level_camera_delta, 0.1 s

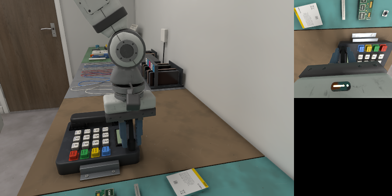R -39 279 376, 1 100 0, -96 1 -27, 24. Base. Camera 339, 0 40 92, 100 0 0

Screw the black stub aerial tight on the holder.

R501499500500445500500 B500500500
